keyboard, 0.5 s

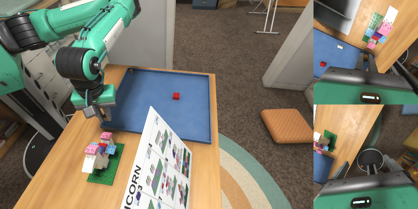R -506 296 137, 0 100 0, -87 0 -49, 110. L -181 421 303, 0 100 1, -99 1 -11, 15. Base. Camera 1398, -2 77 64, 100 3 0

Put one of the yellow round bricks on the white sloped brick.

L> a42 s103 e12 x15
